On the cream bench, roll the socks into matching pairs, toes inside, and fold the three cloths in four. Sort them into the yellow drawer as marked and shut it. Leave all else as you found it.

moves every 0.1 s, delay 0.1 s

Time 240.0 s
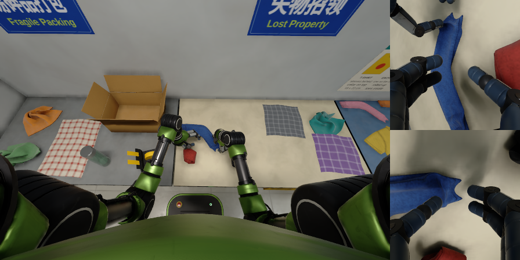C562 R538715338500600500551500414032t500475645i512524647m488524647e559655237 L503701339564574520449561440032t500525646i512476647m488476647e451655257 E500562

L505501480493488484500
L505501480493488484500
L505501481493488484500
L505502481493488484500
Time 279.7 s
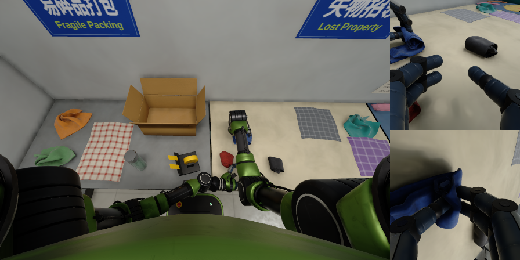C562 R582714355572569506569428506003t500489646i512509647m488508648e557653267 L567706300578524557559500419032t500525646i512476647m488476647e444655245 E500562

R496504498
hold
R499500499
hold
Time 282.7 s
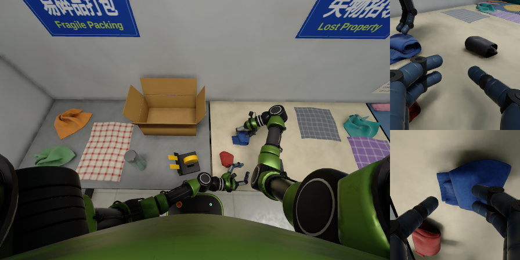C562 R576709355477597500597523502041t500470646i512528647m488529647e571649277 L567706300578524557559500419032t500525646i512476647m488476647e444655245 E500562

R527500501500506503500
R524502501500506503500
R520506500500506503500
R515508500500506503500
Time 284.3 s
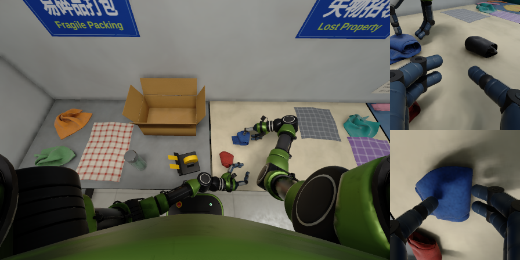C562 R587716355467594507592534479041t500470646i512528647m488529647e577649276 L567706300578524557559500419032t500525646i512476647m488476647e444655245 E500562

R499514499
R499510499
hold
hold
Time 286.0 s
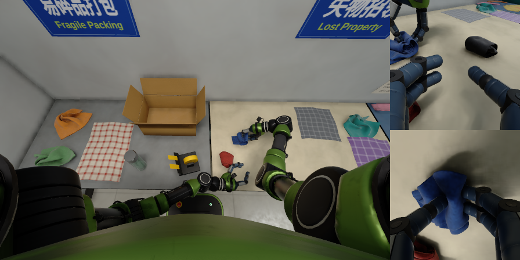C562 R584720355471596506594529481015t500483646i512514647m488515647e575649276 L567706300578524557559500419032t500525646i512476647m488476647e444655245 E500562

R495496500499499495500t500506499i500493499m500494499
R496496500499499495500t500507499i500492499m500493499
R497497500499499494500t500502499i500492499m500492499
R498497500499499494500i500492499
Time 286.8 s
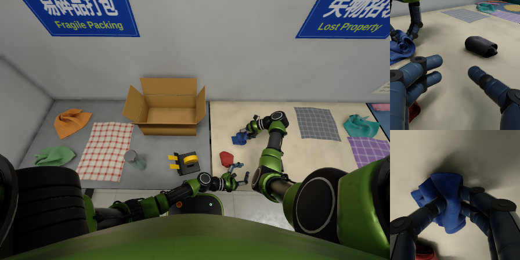C562 R582718355484599502597516483008t500483647i512509648m488508648e571650274 L567706300578524557559500419032t500525646i512476647m488476647e444655245 E500562

Rt500508497i500493498m500494497
Rt500511496i500491497m500492496
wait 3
R502499499
R505498499
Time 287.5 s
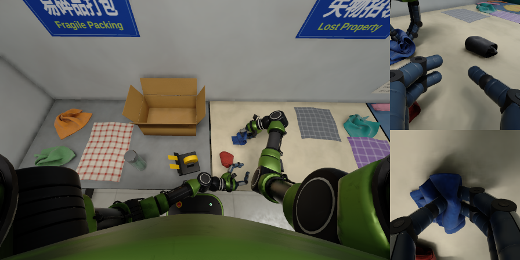C562 R582718355486599502598514484007t500484646i512508648m488508648e571650274 L567706300578524557559500419032t500525646i512476647m488476647e444655245 E500562

R510497498500499500500
R513497498
R515497498500499499500
R515497497
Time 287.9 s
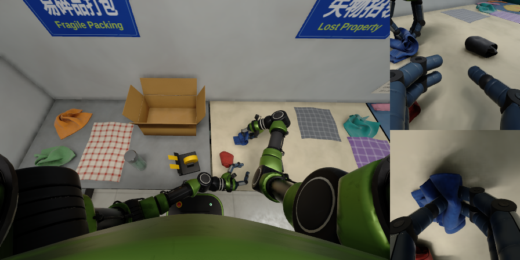C562 R585718355486599502598514484007t500484646i512508648m488508648e572650275 L567706300578524557559500419032t500525646i512476647m488476647e444655245 E500562

R516497497500499499500
R516497497
R516496498500499499500
R514495498499499498500
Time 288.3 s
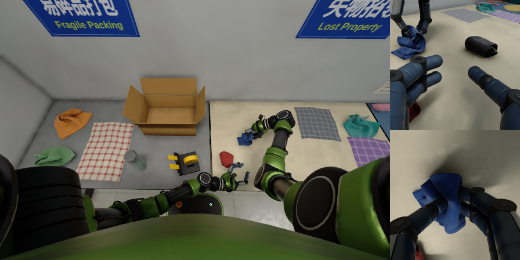C562 R591717354487599502598513485007t500484646i512508648m488508648e574649276 L567706300578524557559500419032t500525646i512476647m488476647e444655245 E500562

R508494499499498494500
R501494499499498489500
R495493499498498485500
R492492499498498483500
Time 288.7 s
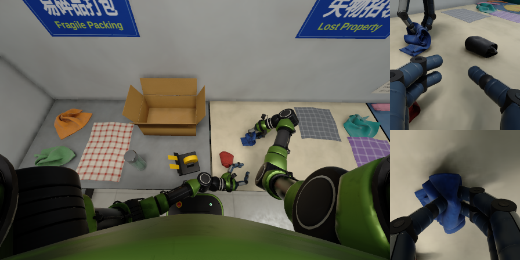C562 R595715354493600501599507487007t500484646i512508648m488508648e574649276 L567706300578524557559500419032t500525646i512476647m488476647e444655245 E500562

R491492500498497483500
R490494499498497483500
R489495500499497483500
R489496499499497484500
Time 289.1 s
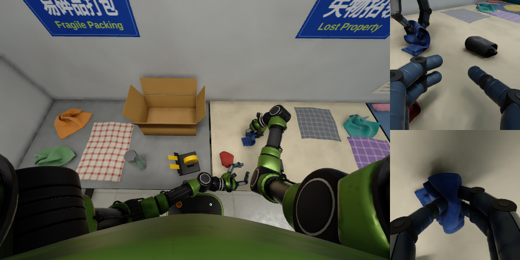C562 R593713354513599499599487490006t500485646i512509648m488508648e569651274 L567706300578524557559500419032t500525646i512476647m488476647e444655245 E500562

R488496499499497484500
R488496499499497484500
R487497499499497483500
R486498499500497483500
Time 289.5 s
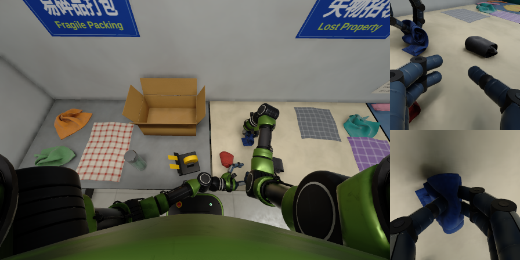C562 R589712354533594498594467494006t500485646i512509648m488508648e565652271 L567706300578524557559500419032t500525646i512476647m488476647e444655245 E500562

R486499499500496483500
R486500498500496484500
R486501498500496484500
R485502498500497483500
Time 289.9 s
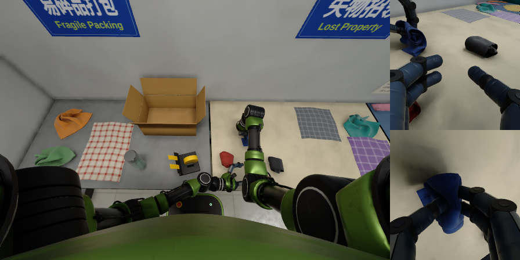C562 R585712354551586499586449498006t500485646i512509648m488508648e561653269 L567706300578524557559500419032t500525646i512476647m488476647e444655245 E500562

R485504498500497483500
R486505498500497483500
R487507498501497484500
R488508498501497484500
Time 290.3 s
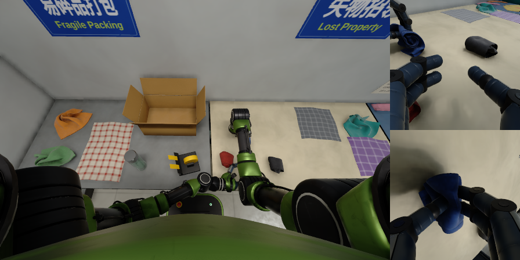C562 R581713354568573501573432502006t500485646i512509648m488508648e558653267 L567706300578524557559500419032t500525646i512476647m488476647e444655245 E500562

R489508497501498487500
R492507498501498490500
R495504498501499494500
R498502499
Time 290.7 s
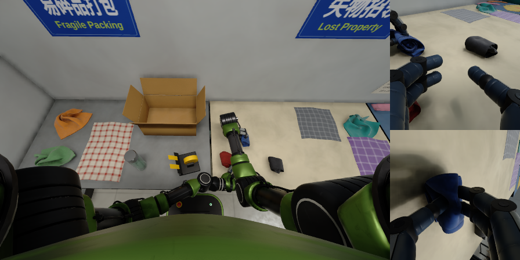C562 R578715354579561504561421503006t500486646i512509648m488508648e555653267 L567706300578524557559500419032t500525646i512476647m488476647e444655245 E500562

hold
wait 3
R500500499
R501500498
hold
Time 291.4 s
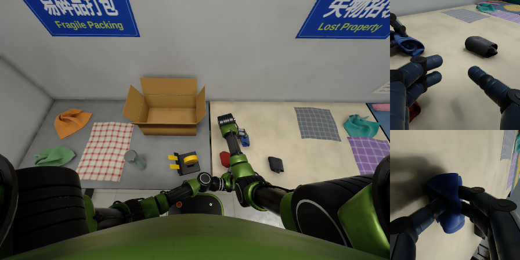C562 R577716354581559504559419503006t500486646i512509648m488508648e555653267 L567706300578524557559500419032t500525646i512476647m488476647e444655245 E500562

hold
hold
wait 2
R499501499499500507500t500508497m500492496
R499502499499500515500t500502498i500499498m500499498
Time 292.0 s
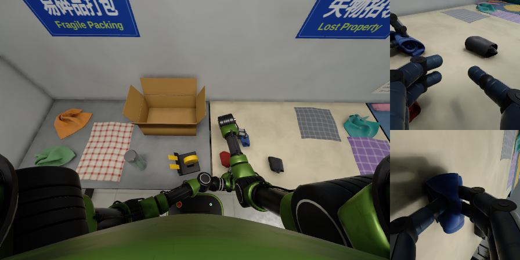C562 R578716353581559504559419503006t500486646i512509648m488508648e555653267 L567706300578524557559500419032t500525646i512476647m488476647e444655245 E500562

R499502499498500520500t500491500i500512500m500512499
R498501498499500522500t500484500i500520499m500520499
R497499499499500522500t500483500i500521499m500521499
R496499499499500522500
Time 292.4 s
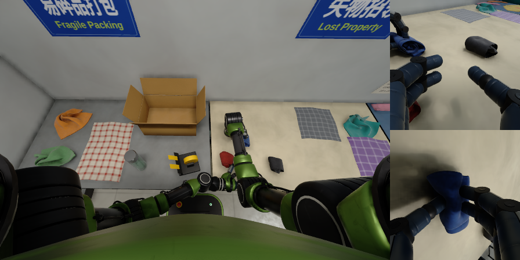C562 R577717353567574503574433504021t500479646i512517647m488517647e557653266 L567706300578524557559500419032t500525646i512476647m488476647e444655245 E500562

R495499500499500522500t500495500i500507500m500506500
R495499500499500522500t500499500i500502500
R495499499499500522500
R495499499499500522500t500501500
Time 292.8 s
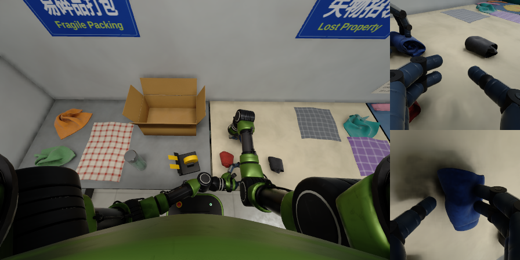C562 R575718353544590502589456505046t500468646i512531647m488531647e559653267 L567706300578524557559500419032t500525646i512476647m488476647e444655245 E500562

R495499498498500522500
R495498499499500522500
R496497499499500522500
R496496499499501520500m500500499
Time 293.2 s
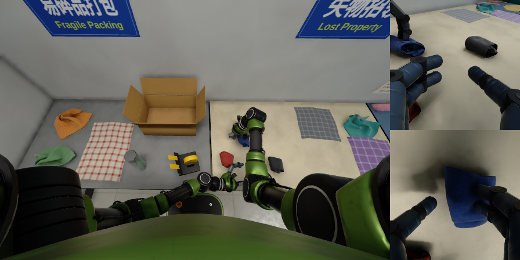C562 R572718353519598501598481505045t500468646i512531647m488531647e562653269 L567706300578524557559500419032t500525646i512476647m488476647e444655245 E500562

R496492500499502514500
R496489500499504507500
R498482501500508502500
R502478502500511500500
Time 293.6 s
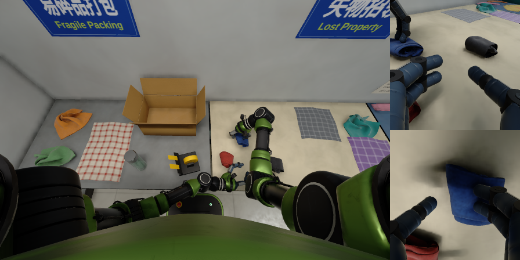C562 R570716353500600500600500503045t500468646i512531647m488531646e565652271 L567706300578524557559500419032t500525646i512476647m488476647e444655245 E500562

R505474503500514500500
R508473503500514500500
R511474503500514500500
R512477503500513500500
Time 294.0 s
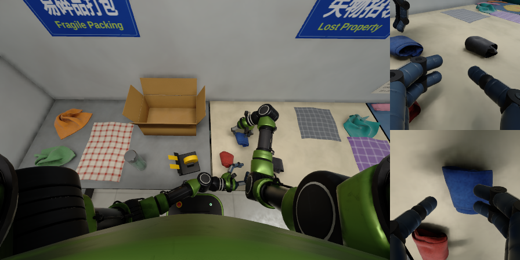C562 R572707354500600500599500488045t500468646i512531647m488531646e565652269 L567706300578524557559500419032t500525646i512476647m488476647e444655245 E500562

R509485502500510500500
hold
hold
hold
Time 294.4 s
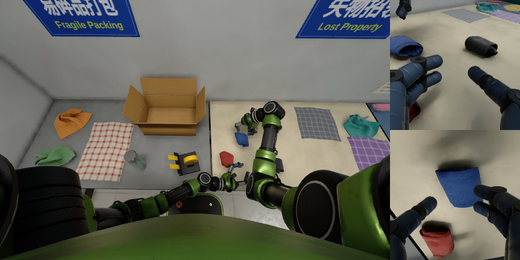C562 R575701355499600500597500475045t500468646i512531647m488531646e565652269 L567706300578524557559500419032t500525646i512476647m488476647e444655245 E500562

R499496499t500504500i500496500m500497500 L493494498498498501500t500502500i500498500m500498500
R499493499i500495500m500496500 L487488497496496502500
R499489499t500504500 L477480495492493504500
R499486499t500503499 L470475494490490505500
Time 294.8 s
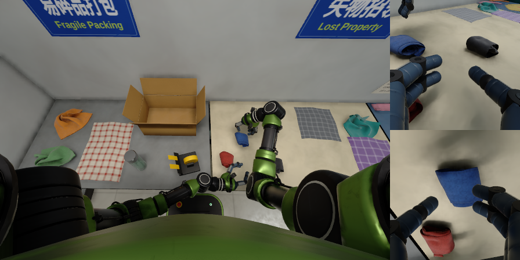C562 R575701355500600500597500475041t500471646i512528647m488529646e565652269 L565704299577526558561499420034t500526646i512475647m488475647e441655244 E500562

R499484499t500501500 L465472495488489506500
R499484499 L463473497488488506500
R499488499 L462476501487487506500
R499492499 L462481504487486506500
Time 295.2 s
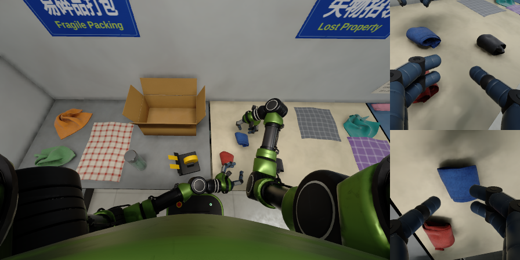C562 R575696355500600500597500475036t500473645i512526646m488527646e566652270 L554696298567540562570494429036t500527646i512474647m488474647e430653238 E500562

R500494500 L463484506487486506500
R500494500 L463487507487486507500
R500494499 L463488508486486507500
R500494499 L462489509486487507500
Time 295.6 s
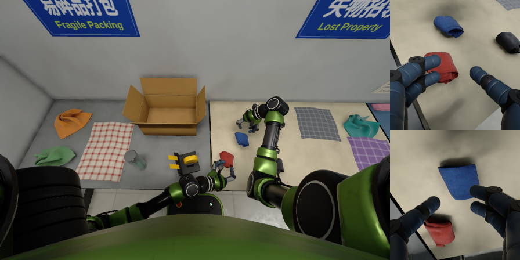C562 R575693355500600500597500475036t500473645i512526646m488527646e566652270 L541690300553555565581489442036t500527646i512474647m488474647e422651233 E500562

R500494499 L462489509486487507500
R500494499 L462489509487487507500
R499495499 L462489509487486507500
R499495499 L462489509487486507500
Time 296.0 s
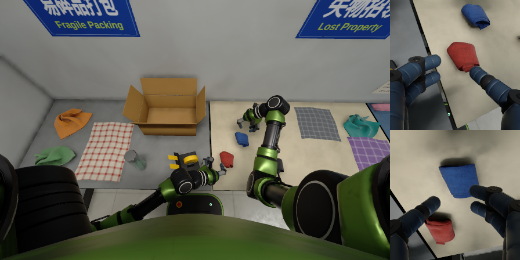C562 R575691355500600500597500475036t500473645i512526646m488527646e566652271 L527686304538569561590488458036t500527646i512474647m488474647e419649227 E500562

R499495499 L463488509487486507500
R500495499 L463489509486487507500
R500496499 L463489509486487507500
R500496499 L463489510486487508500
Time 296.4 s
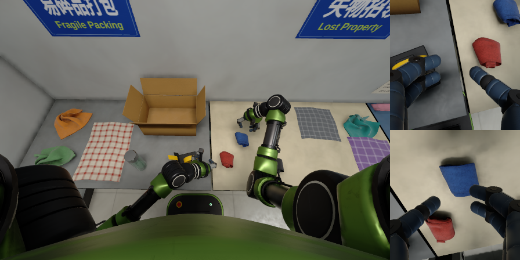C562 R575690355500600500597500475036t500473645i512526646m488527646e566652271 L513683307522582553596490475036t500527646i512474647m488474647e422648223 E500562

R500495499 L463489510487487508500
R500494499 L463489510487487508500
R500495499 L468491508489489506500
R500496499 L476492506492491505500
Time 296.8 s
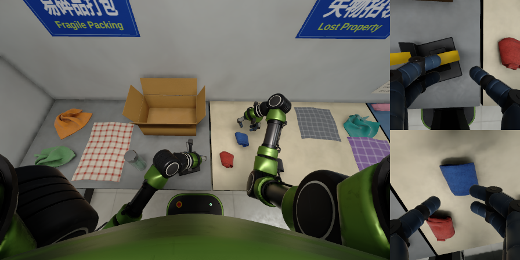C562 R575688355500600500597500475036t500473645i512526646m488527646e566652271 L500680310507591541600496492036t500527646i512474647m488474647e429650221 E500562

L486496503495495503500
hold
hold
hold
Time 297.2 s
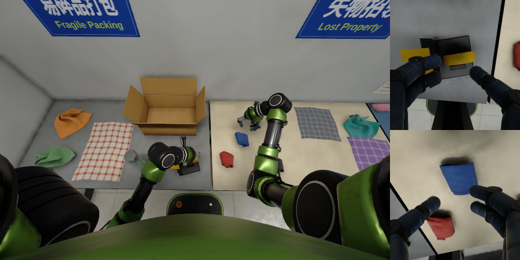C562 R575688355500600500597500475036t500473645i512526646m488527646e566652271 L493678312500594534600500500036t500527646i512474647m488474647e433651222 E500562

hold
B500497500
B500491500
B501485500
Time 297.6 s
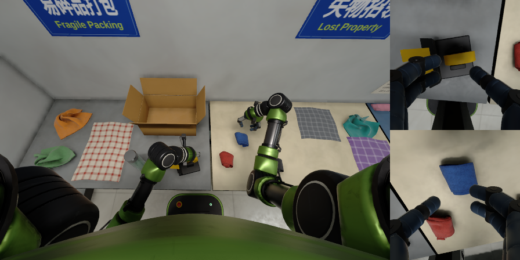C562 R576687355500600500597500475036t500473645i512526646m488527646e567652271 L494678312500594534600500500036t500527646i512474647m488474647e433651223 E500562

B501479500
B501473500
B501467500
B502462500
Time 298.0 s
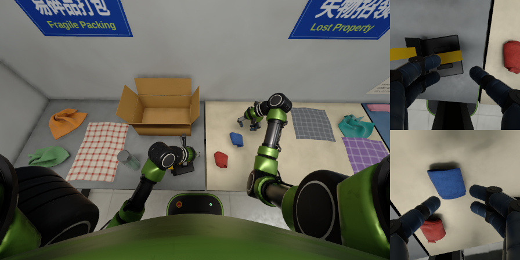C562 R576688355500600500597500475036t500473645i512526646m488527646e565652271 L494678312500594534600500500036t500527646i512474647m488474647e432651223 E500562

B502457500
B502452500
B502447500
B502443500
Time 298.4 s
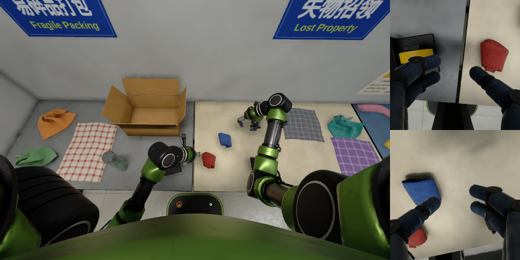C562 R576687355500600500597500475036t500473645i512526646m488527646e564652271 L494678312500594534600500500036t500527646i512474647m488474647e431651223 E500562

B502440500
B502438500
B502435500
B503433500
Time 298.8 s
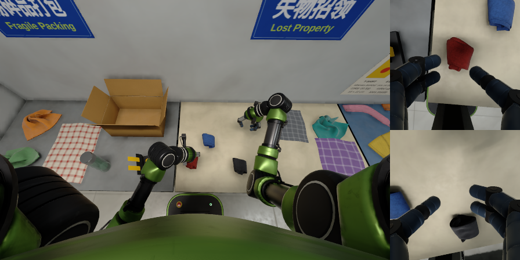C562 R575688355500600500597500475036t500473645i512526646m488527646e563652271 L493678312500594534600500500036t500527646i512474647m488474647e429651223 E500562

B503431500
B503431500
B503430500
B503431500
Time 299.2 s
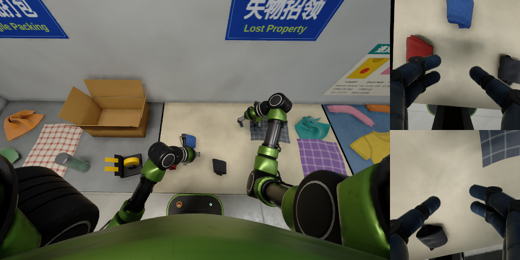C562 R575688355500600500597500475036t500473645i512526646m488527646e562652271 L493678312500594534600500500036t500527646i512474647m488474647e429651222 E500562

B502432500
R499499499 B502433499
B503435499
B503438500
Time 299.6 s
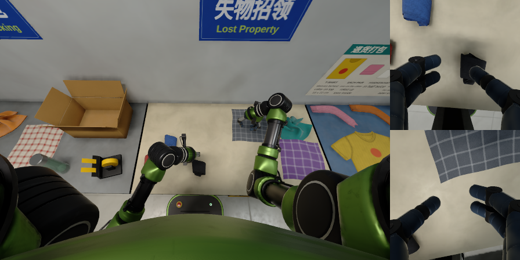C562 R575688355500600500597500475036t500473645i512526646m488527646e563652271 L493678312500594534600500500036t500527646i512474647m488474647e429651223 E500562

B502441500
B502444500
B502449500
B502453500
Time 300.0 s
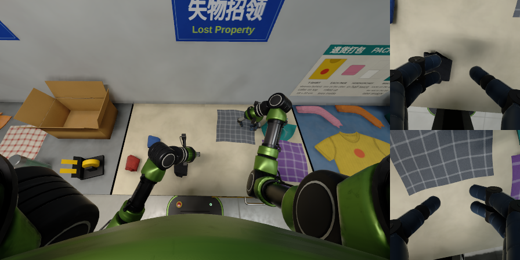C562 R575688355499600500597501475036t500473645i512526646m488527646e563652271 L493678312500594534600500500036t500527646i512474647m488474647e429651222 E500562

B502458500
B501463500
B501468500
B501474500
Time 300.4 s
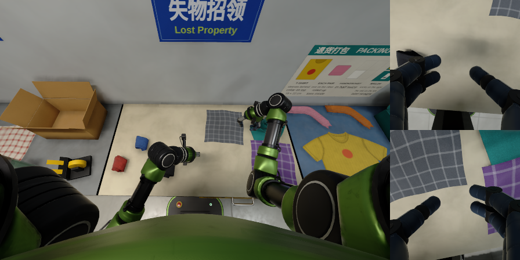C562 R575688355499600500597501475036t500473645i512526646m488527646e564652271 L493678312500594534600500500036t500527646i512474647m488474647e430651222 E500562

B501480500
B500486500
B500492500
hold
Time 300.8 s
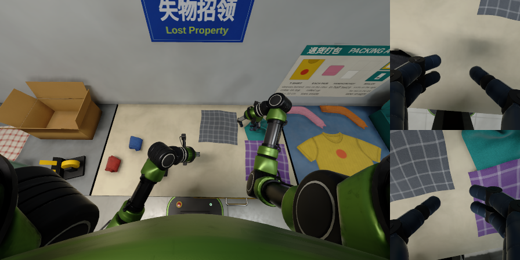C562 R575688355499600500597501475036t500473645i512526646m488527646e565652271 L493678312500594534600500500036t500527646i512474647m488474647e431651222 E500562

hold
hold
hold
hold
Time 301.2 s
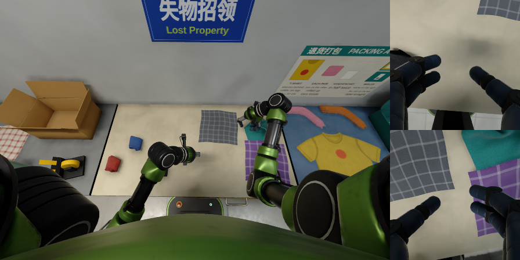C562 R576688355500600500597500475036t500473645i512526646m488527646e567652271 L494678312500594534600500500036t500527646i512474647m488474647e433651223 E500562

hold
R500504499e500505500 L500504499e500505500
R499512499e500513500 L499512499e500513500
R499521499e500521500 L499522499e500521500
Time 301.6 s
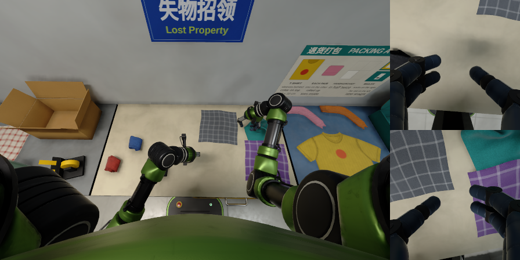C562 R575688355500600500597500475036t500473645i512526646m488527646e566651271 L493678312500594534600500500036t500527646i512474647m488474647e433650223 E500562

R499526499e500525500 L499527499e500525500
R500526499e500526500 L500526499e500526500
R500521499e500524501 L500521499e501524501
R500512499e500515501 L500512499e501516501
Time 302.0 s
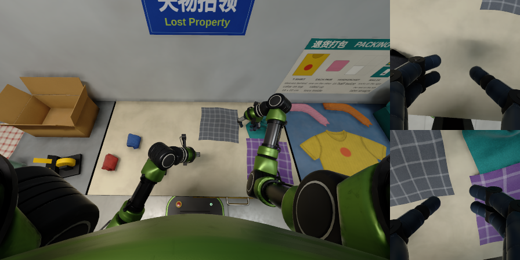C562 R575688355500600500597500475036t500473645i512526646m488527646e566651271 L493678312500594534600500500036t500527646i512474647m488474647e433650222 E500562

hold
hold
hold
R496501504 L505502504499500500500
R492502510501499500500 L512504510498501500500
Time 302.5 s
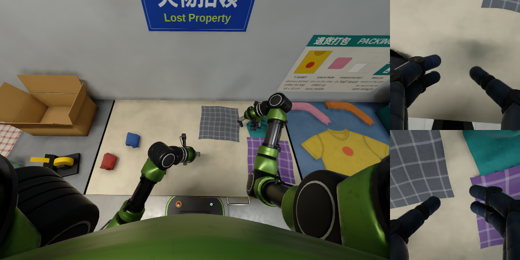C562 R575688355500600500597500475036t500473645i512526646m488527646e566652271 L493678312500594534600500500036t500527646i512474647m488474647e433651223 E500562

R486503519501498500500 L521507518496501500500
R483504525501498500500 L527509523495502500500
R480504529502497500500 L531510527494502500500
R479504529502497499500 L532511528494502500500
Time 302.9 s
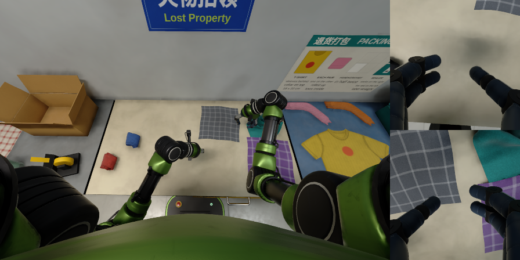C562 R571689361500600500597500477036t500473645i512526646m488527646e566650276 L500680318500595530600500498036t500527646i512474647m488474647e438654232 E500562

R478504529502497499500 L532511528494502500500
R478504529502498500500 L531510527494502500500
R478504529503498500500 L531510527494501500500
R479503529503497500500 L531510527493501500500
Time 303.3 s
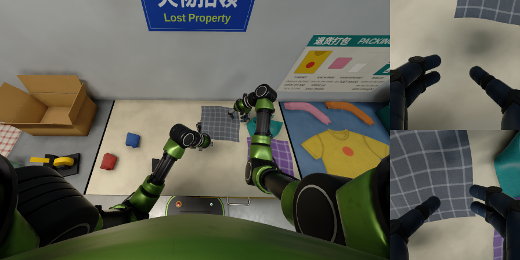C562 R564691372500600502598500480036t500473645i512526646m488527646e565648283 L511684327500597523600500496036t500527646i512474647m488474647e447655246 E500562

R479504529 L532511528494502500500
R479504529502497500500 L532510528494502500500
R478504529502497500500 L532510528494502500500
R479504529503497500500 L531511527494502500500
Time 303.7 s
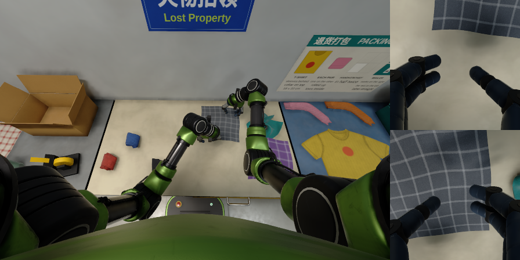C562 R557692382500600504599500483036t500473645i512526646m488527646e563644291 L522688337500599515600501494036t500527646i512474647m488474647e457654261 E500562

R479506529503497500500 L530513527494502500500
R481510527502497499500 L529517525494502500500
R483517525502497499500 L526523522494502499500
R485523522 L521528518495501499500
